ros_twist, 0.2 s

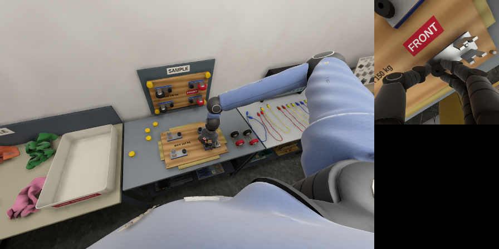R 519 -253 63, 1 0 -100, -63 -78 0, 17, tips 0 -21 176, 15 17 177, -15 18 177. Camera 129 -24 857, 60 -13 -79, -22 -98 0

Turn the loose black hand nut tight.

twist: {linear: {x: 0.006, y: -0.005, z: 0.000}, angular: {x: 0.01, y: 0.00, z: -1.83}}
gripper: {position: 0.002}
thumb: {thumb_x: 0.000, thumb_y: 0.000, thumb_z: 0.000}
index: {index_x: 0.000, index_y: 0.000, index_z: 0.000}
middle: {middle_x: 0.000, middle_y: 0.000, middle_z: 0.000}
